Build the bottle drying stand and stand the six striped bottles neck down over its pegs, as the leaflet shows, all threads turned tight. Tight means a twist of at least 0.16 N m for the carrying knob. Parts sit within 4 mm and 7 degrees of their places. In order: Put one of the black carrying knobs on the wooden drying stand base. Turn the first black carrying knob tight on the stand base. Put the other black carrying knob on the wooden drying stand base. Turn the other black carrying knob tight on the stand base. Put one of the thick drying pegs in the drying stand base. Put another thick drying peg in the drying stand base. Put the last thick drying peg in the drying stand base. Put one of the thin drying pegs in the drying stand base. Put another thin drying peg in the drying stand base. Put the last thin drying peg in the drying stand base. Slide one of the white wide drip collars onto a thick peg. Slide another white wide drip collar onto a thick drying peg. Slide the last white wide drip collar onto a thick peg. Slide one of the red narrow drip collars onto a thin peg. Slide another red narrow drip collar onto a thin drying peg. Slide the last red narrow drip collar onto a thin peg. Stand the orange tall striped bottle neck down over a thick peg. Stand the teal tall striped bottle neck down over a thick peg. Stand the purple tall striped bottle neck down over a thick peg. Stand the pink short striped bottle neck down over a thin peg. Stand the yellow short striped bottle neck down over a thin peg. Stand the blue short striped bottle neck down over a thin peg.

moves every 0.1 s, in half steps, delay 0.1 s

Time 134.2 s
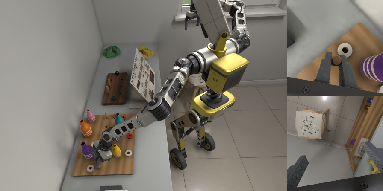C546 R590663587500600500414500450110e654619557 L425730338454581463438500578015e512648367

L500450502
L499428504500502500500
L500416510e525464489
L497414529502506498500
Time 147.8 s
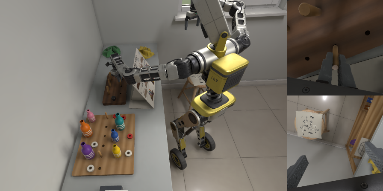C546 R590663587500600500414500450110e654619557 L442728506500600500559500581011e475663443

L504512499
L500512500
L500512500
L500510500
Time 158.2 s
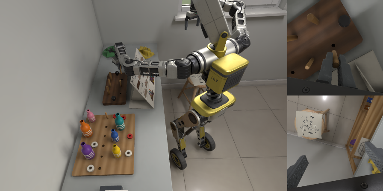C546 R590663587500600500414500450110e654619557 L442715528486598514570500571011e475654452

L496564501500498502500
L498550500
L500528498
hold
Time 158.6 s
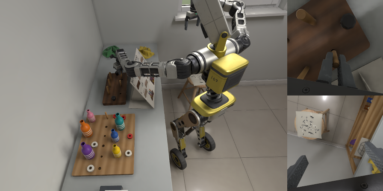C546 R590663587500600500414500450110e654619557 L441727528485598514570500572011e476660455

hold
L500500500
L500502500
L500506500
L500510498
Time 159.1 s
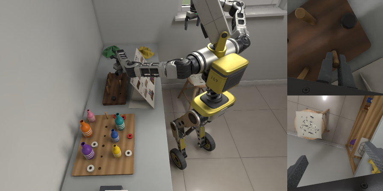C546 R590663587500600500414500450110e654619557 L441728528485598514570500572011e477661455

L500512498
L500512500
L500510500
L500510500
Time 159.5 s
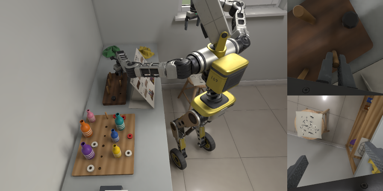C546 R590663587500600500414500450110e654619557 L441731528485598514570500572011e477662455

hold
hold
hold
L500514498
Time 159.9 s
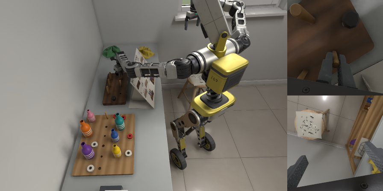C546 R590663587500600500414500450110e654619557 L441732528485598514570500572011e477662455

L500524498500500500519
L500520500
hold
hold
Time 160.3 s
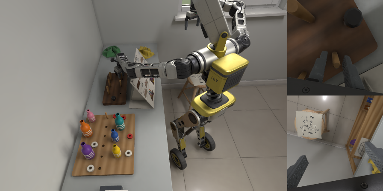C546 R590663587500600500414500450110e654619557 L441735527485598514570500572030e478663456

hold
hold
L500476500
L500452498
L496434489500498498500
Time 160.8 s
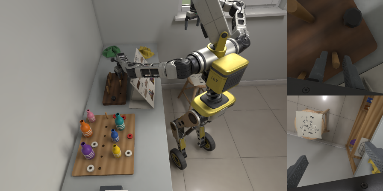C546 R590663587500600500414500450110e654619557 L441733528485598514570500572030e477663455

L491430471497494496500
L481446442497488494500
L475470417494482491500e485478438
L470488402492480489500e488480435
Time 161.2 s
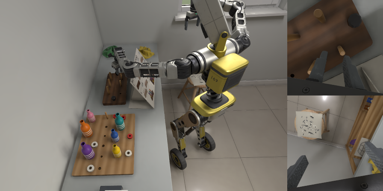C546 R590663587500600500414500450110e654619557 L439720521486598513566499575030e474657448

L469494398492480489500
L469496396494478491500
L469498396494478491500
L469496398492480489500
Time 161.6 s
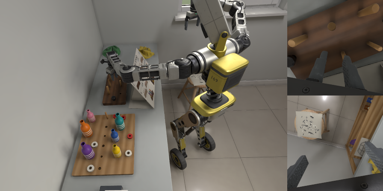C546 R590663587500600500414500450110e654619557 L431718496493600506551499586030e472653430

L472496403492480489500
L478498421495484493500
L481498442497488494500
L491498471
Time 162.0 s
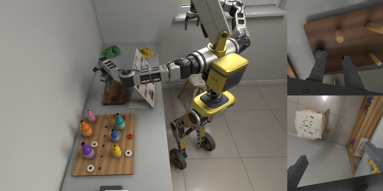C546 R590663587500600500414500450110e654619557 L426717478498600501541500591030e473652423

hold
hold
hold
hold
B500500504
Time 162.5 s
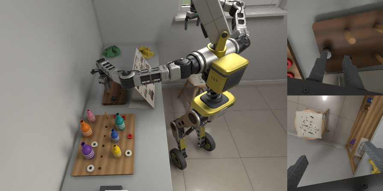C546 R590663587500600500414500450110e654619557 L425717475500600500538500592030e473652421

L500500500 B500500518
L500502498 B500500536
R496500499 L497502496 B500500551
L500502496 B500500559
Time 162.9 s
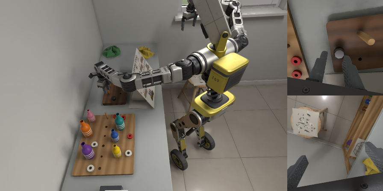C546 R576663586500600500419500442110e643619562 L424717458500600500529500596030e476652409

L500500498 B500500560
B500500554
B500500541
B500500523
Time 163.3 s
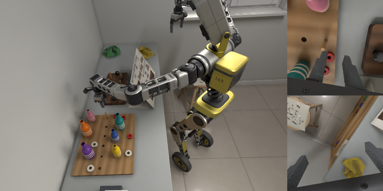C546 R556663580500600500428500430110e628619566 L424717431500600500515500599030e483652393

hold
R504500502 L502498504
hold
L500500502
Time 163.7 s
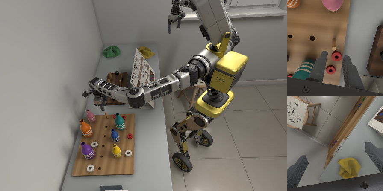C546 R554663580500600500430500429110e624619567 L425717427500600500512500599030e485652388

hold
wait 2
L500496496
L501496492
L501510494500498500500
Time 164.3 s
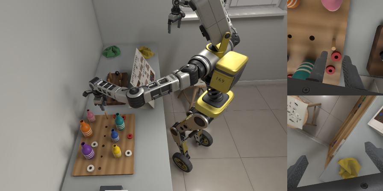C546 R553663580500600500430500429110e624619567 L425717427500600500512500599030e485651388

L500526498
L500522500
hold
hold
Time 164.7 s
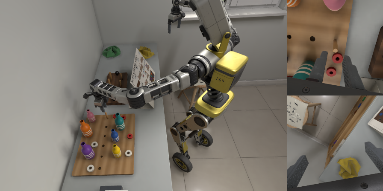C546 R553663580500600500430500429110e624619567 L425720426500600500511500599030e485652388

hold
L502520500
L502544502
L502558502
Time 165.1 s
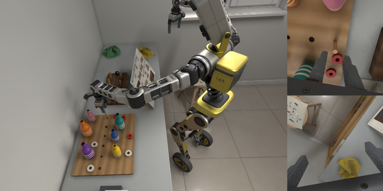C546 R553663579500600500430500429110e624619567 L425725426500600500511500599030e485654389

L500558500
L500548500
L500534500
L500518500
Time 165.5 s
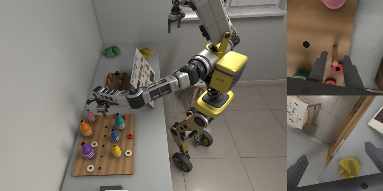C546 R553663579500600500430500429110e624619567 L425734427500600500511500599030e484657391

hold
hold
L500500500500500500470
hold
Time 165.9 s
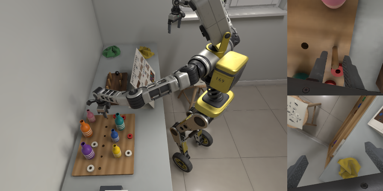C546 R553663579500600500430500429110e624619567 L425736426500600500511500599026e484658392

hold
hold
L500496500
L500476500
L500454502
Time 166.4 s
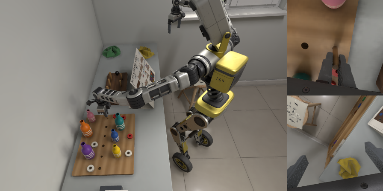C546 R553663579500600500430500429110e624619567 L425735426500600500512500599011e484657391

L503434510500502500500
L508426525500506500500
L516436550498510500500
L521454574498514500500
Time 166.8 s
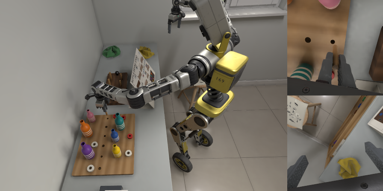C546 R553663579500600500430500429110e624619567 L426721430499600500514500599011e484653390

L528472591500518500500
L529484597500520498500
L529490601500520498500
L531492603500520500500
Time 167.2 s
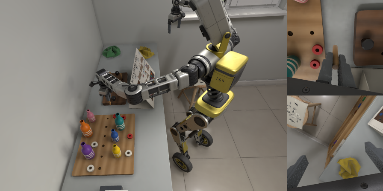C546 R553663579500600500430500429110e624619567 L432715450500600500528500596011e481653400

L531494601502518500500e486498563
L529494599502518500500
L527504595500518500500
L526518587500518500500
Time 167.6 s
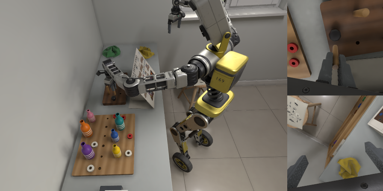C546 R553663579500600500430500429110e624618567 L439714472500600500541500591011e479654415

L520540564500512500500
L512556539500508500500
L504556518
L501548506
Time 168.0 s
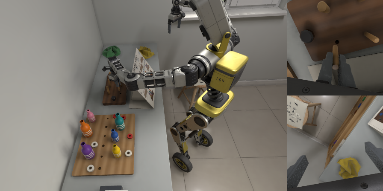C546 R553663580500600500430500429110e624619567 L442721484500600499548500587011e479657423

L500528500
hold
hold
hold
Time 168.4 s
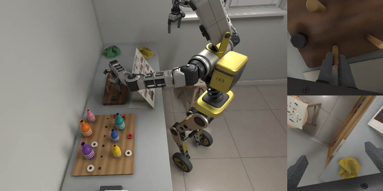C546 R553663579500600500430500429110e624619567 L442728485500600500549500587011e480660425

L502504500
L502510500502500502500
L502512498
L500512498500500500500
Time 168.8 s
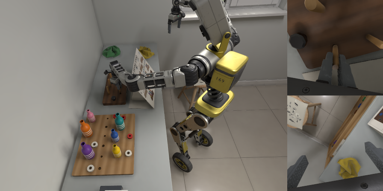C546 R553663579500600500430500429110e624619567 L443730485499600501549500587011e480661424

L500510500
L500510502
hold
hold
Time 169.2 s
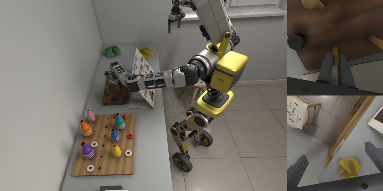C546 R553663579500600500430500429110e624619567 L443732485500600500549500587011e480662425

hold
L500514500
L500526500500500500519
L500520500
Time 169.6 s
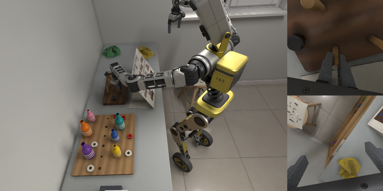C546 R553663579500600500430500429110e624619567 L443733485500600500549500587011e480662425

hold
L500500500
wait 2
L500476500
L498452498
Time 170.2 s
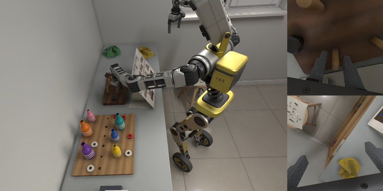C546 R553663580500600500430500429110e624619567 L443735484500600500549500587030e480662425

L497434488500498502500
L495430471500496504500
L487442445501492506500
L481462418501488510524
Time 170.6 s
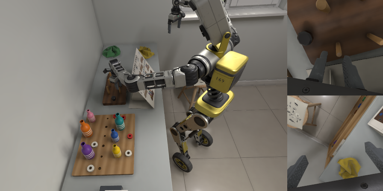C546 R553663580500600500430500429110e624619567 L442722482498600500548501588030e479658420

L481478402501484512500
L479486398503484512500
L477488396503484512500
L480488394501484512500
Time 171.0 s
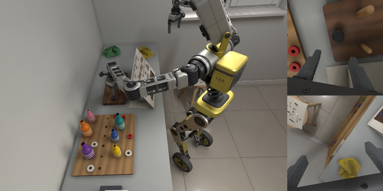C546 R553663579500600500430500429110e624619567 L437716459488599501536503593054e483653395

L479490396501484512500
L477488396501484512500
L478488394501484512500
L478488394501484512500
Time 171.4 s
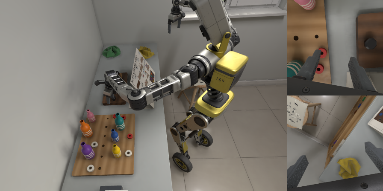C546 R553663580500600500430500429110e624619567 L433713436478598500524505597054e490649378

L479488396501484514500
L479488396501484514500
L479488396501486512500
L478488394501486512500
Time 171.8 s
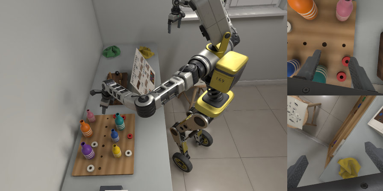C546 R553663579500600500430500429110e624619567 L428711413468595498512506599054e500644366

L478488394501484514500e542486460
L478486394503484514500e541494464
L480486394503484512500e535492473
L480488394501484512500
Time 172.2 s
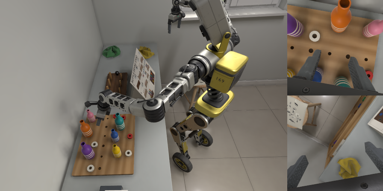C546 R553663580500600500430500429110e624619567 L424708392460592495501506600054e507643360

L480488394501484514500
L480486394501484514500
L480486394501484514500
L479490396501484514500
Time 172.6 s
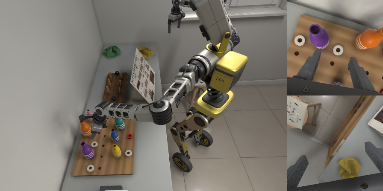C546 R553663579500600500430500429110e624619567 L420705369453588491489504599054e513640356

L479500398501484512500e504508496
L480516406501486512500e500514500
L484540428501490510500
L489560449501492506500
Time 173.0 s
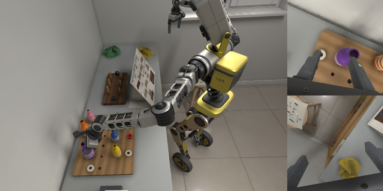C546 R553663579500600500430500429110e624619567 L415706347446583486477501597054e515641355

L493572467500494504500
L497574484
L501572494
L500570498
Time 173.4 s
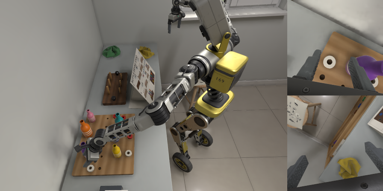C546 R553663579500600500430500429110e624619567 L414722339444581484473500596054e507645360

L500562500
L498548500
L500526500
L500508500
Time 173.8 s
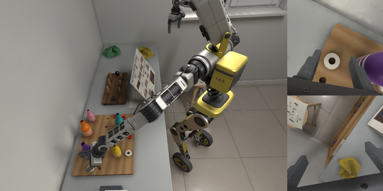C546 R553663579500600500430500429110e624619567 L413734339444581484473500596054e501649365

hold
hold
L500514500
L502528498500498500500
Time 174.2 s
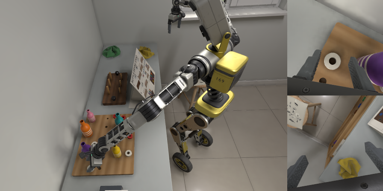C546 R553663579500600500430500429110e624619567 L414735338444581484473500596054e501649365

L500536500
L500536498
L500530498500500502500
L500520500
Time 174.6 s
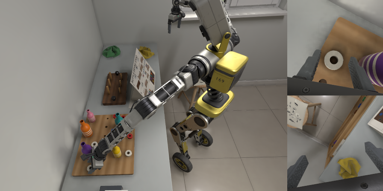C546 R553663580500600500430500429110e624619567 L414741338444581484473500596054e496652371

L500510500
hold
hold
L500500502502500500460
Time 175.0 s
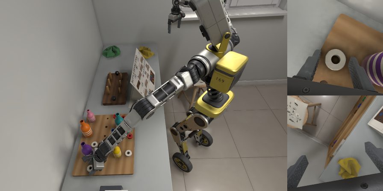C546 R553663579500600500430500429110e624619567 L414744338443581484473500596054e495654372

L500500500500500500460
L500498498500500500460
L500500500500500500490
L500496500500500500490
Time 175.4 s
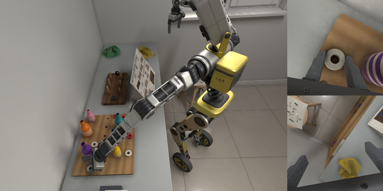C546 R553663579500600500430500429110e624619567 L414744338443581484473500596037e495654372

L500482502500500500490
L500466500
L502460500
L502458500e529478465
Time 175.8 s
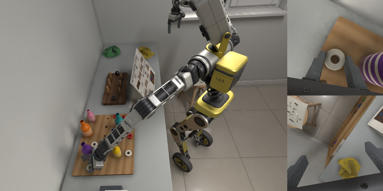C546 R553663580500600500430500429110e624619567 L414739338443581484472500596037e498650368

Re500500500 L502454500e529476470
L500450500
L500436498
L498418502
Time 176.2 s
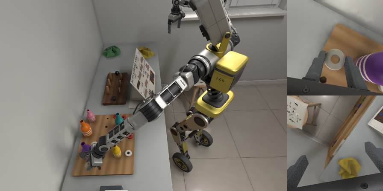C546 R553663579500600500430500429110e624619567 L414729338443581484472500596037e505645362

L500410504500502500500
L499408508
L501408514500504500500
L500408524500508500500
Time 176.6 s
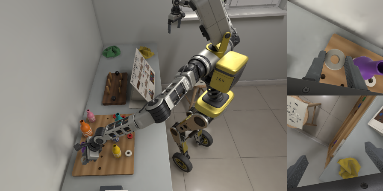C546 R553663579500600500430500429110e624619567 L414710340443581484473500596037e513638356

L500412540500512500500
L501424560502516500500
L501450582502522500500
L501484600500528500500e502500498
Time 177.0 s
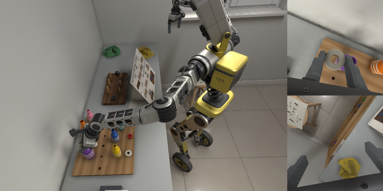C546 R553663579500600500430500429110e624619567 L414692350441581490483499599037e517633354

L502508611500532500500e494508501
L502516615500534500500e488510505
L502516615500532500500
L502518615500532500500
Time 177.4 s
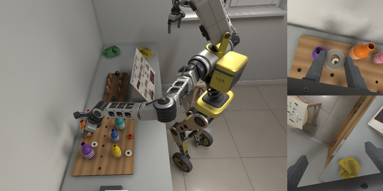C546 R553663579500600500430500429110e624619567 L415692371441581502504500600037e516634355

L504520615500532500500
L504518613502532500500
L506516613502532500500
L506516613500532500500
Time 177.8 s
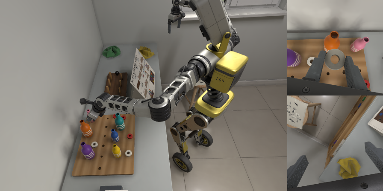C546 R553663579500600500430500429110e624619567 L415697399444581518531500595037e509638359

L504516613500532500500
L504518613500532500500
L506518613500532500500
L506518613500532500500
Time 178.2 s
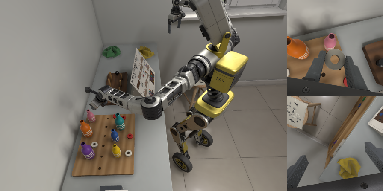C546 R553663579500600500430500429110e624619567 L416700424450581531553500585037e500644366

L506516613500532500500
L506516613500532500500
L508518611500532500500
L506516611500532500500
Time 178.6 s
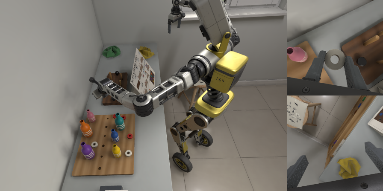C546 R553663579500600500430500429110e624619567 L417704448459581542572500570037e491651378

L506516611500530500500e463526571
L506518609502530500500e467520573
L507522603502530500500e471524578
L506530593500528500500
